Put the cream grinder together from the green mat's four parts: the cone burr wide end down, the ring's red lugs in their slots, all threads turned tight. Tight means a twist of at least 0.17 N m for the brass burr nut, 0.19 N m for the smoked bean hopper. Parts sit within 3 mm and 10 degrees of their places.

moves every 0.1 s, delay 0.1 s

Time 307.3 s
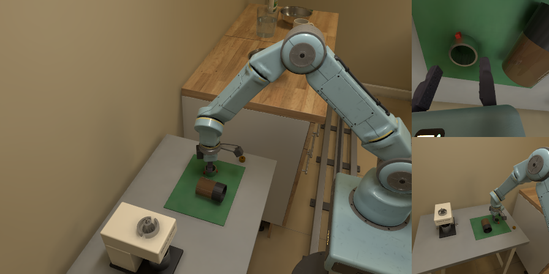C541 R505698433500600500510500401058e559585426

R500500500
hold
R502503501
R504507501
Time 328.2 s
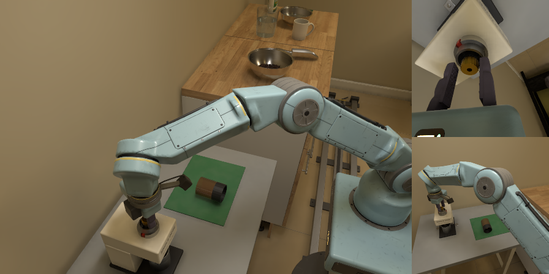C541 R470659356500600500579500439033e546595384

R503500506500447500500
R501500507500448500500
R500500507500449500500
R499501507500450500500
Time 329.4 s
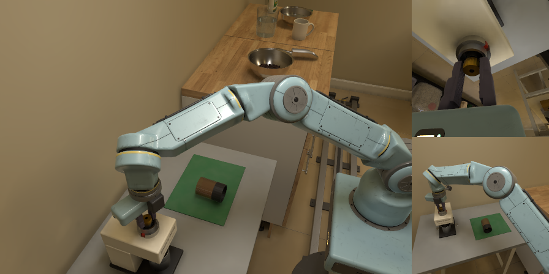C541 R469660360500600500569500572022e543598393

R502499499500517499500
R503499498500536499500
R503500496500547500500
R502500496500551500500
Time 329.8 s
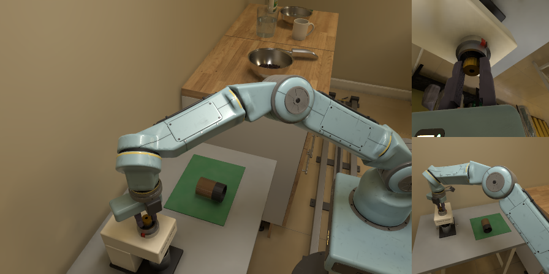C541 R469660359500600500590500545022e543597392

R501500495500552499500
R500500495500552499500
R499500496500550499500
R498500496500551499500
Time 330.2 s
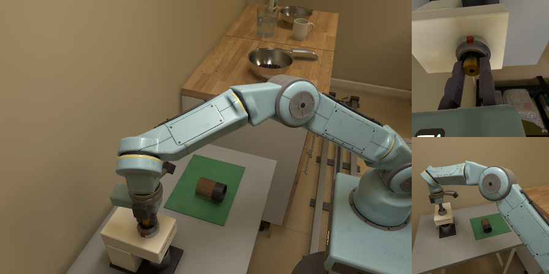C541 R470660357499600500592500461022e545596387

R497500496500552499500
R496500497500553499500
R495500498500553499500e498505492
R495500499500553499500e497506493
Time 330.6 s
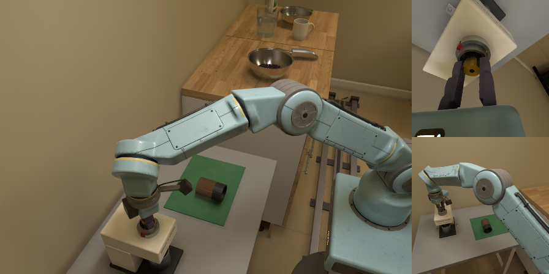C541 R468660356499600500545500411022e545596383

R495500500500554499500
R494500501500555499500
R495500502500556499500
R495500503500555500500
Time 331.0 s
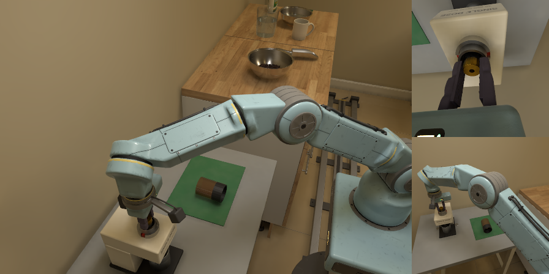C541 R466660356500600500456500410022e544599378

R496500504500555500500
R497500505500555499500
R498500505500555499500
R499500506500553500500
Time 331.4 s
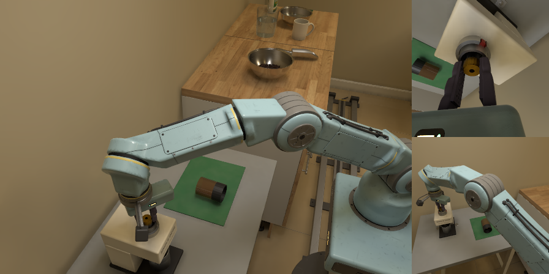C541 R465660357500600500407500462022e544600375

R500500506500553499500
R501500506500553499500
R502500505500553500500
R503500505500553499500
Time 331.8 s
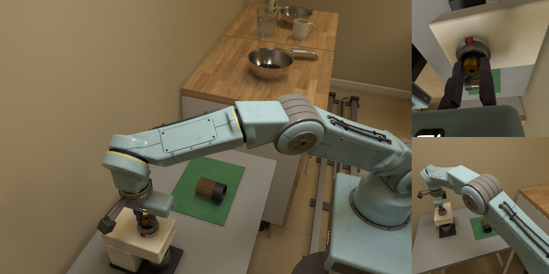C541 R464660359500600500408500540022e544600372

R504500504500553499500
R505500503500552500500e505494495
R504500502500544500500e504495496
R503500501500524499500
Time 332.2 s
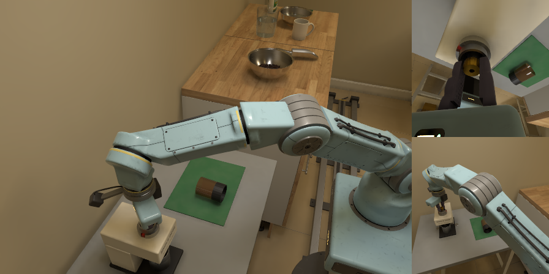C541 R466660361500600500463500593022e546598370

R501500501500507500500
hold
hold
R501500500500500500511
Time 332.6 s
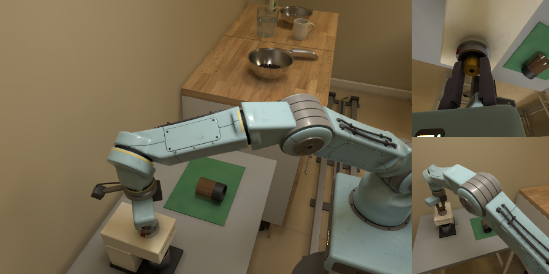C541 R466660361500600500476500597022e547597369

hold
hold
hold
R498500500500491499500
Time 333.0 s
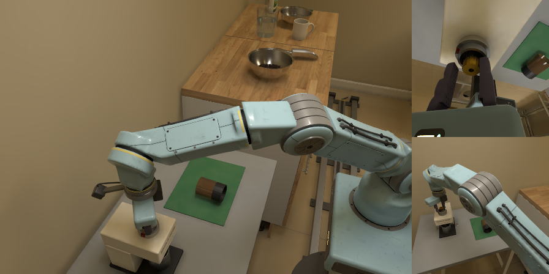C541 R467660361500600500476500597033e547597369

R496499501500471500500
R494498501499455500500
R494497499499449500500
R495500496500447500500
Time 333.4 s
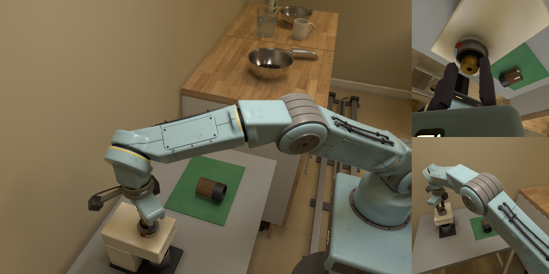C541 R465659361500600500434501575033e545599371

R497501494500447501500
R498500493500447501500
R499500494500447500500
R500500493500447500500
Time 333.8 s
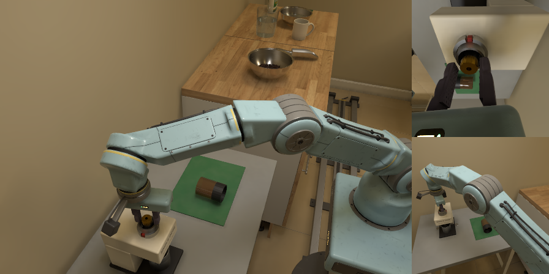C541 R463659359500600500400500504033e544601374

R502500493500447500500
R504500494500446501500
R505500495500445501500
R506499495500445501500
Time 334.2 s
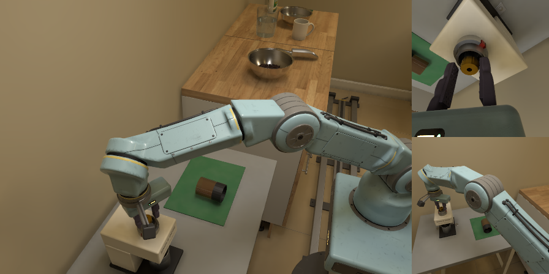C541 R464659356500600500428500431033e543601376

R506500496500444500500
R506500499501445500500
R507500500500445501500
R507499501500444501500
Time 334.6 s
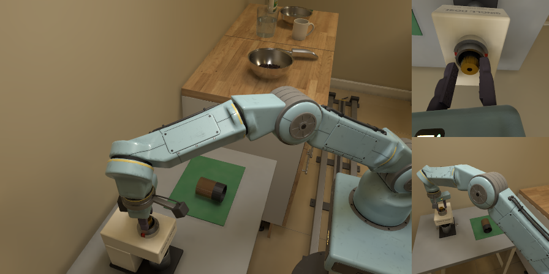C541 R468660354500600500514500401033e545597380

R507499503500445500500
R506500504500446500500
R505500505500447500500e500497515
R504500506500447501500e500498517
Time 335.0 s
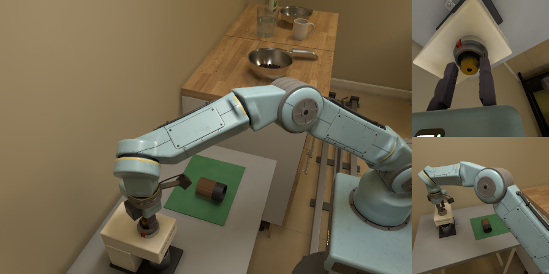C541 R470659356500600500576500435033e545595383

R502501506500447500500
R501500506500448500500
R500500507499448500500
R499500507499450500500
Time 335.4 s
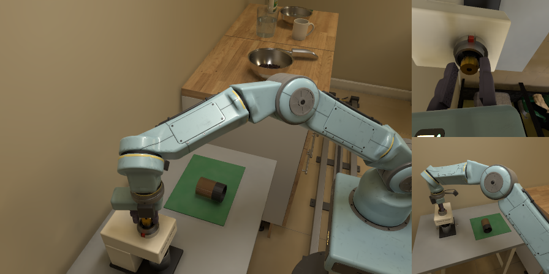C541 R471659358500600500600500508033e545595389

R496501505500451501500e495507511
R495502502500455501467e494509509
R496502502500472500500
R499500501500490500500
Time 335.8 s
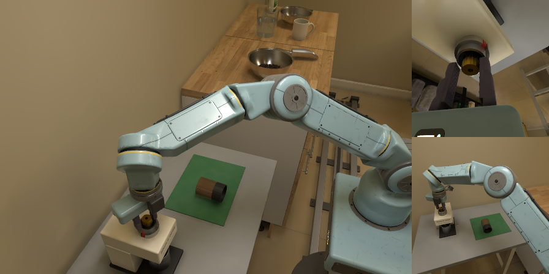C541 R469660360500600500572500569026e543598394

hold
R501500501
hold
R501500501500504500500
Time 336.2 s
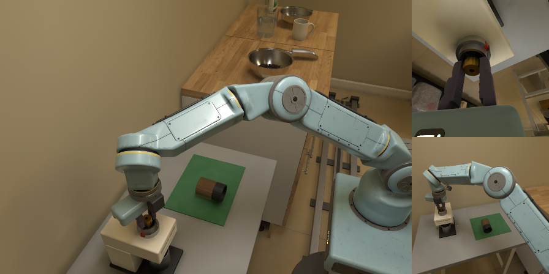C541 R469660360500600500569500573022e543599394

R502500499500521500500
R503500497500540499500
R502500496500549499500
R502500496500550500500
